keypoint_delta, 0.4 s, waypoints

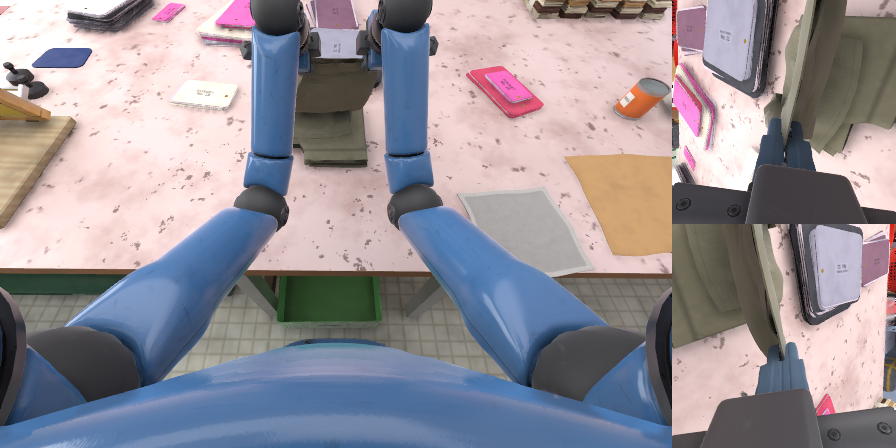R 75 363 637, -13 74 66, -2 -67 74, 3. L -68 367 637, 9 74 67, 2 67 -74, 7. Base. Head 0 60. Camera 651, 0 87 50, 100 0 0

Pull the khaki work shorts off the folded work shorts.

R504434531499496503500502497 L503433530501497504501505494 B499500500 E499500
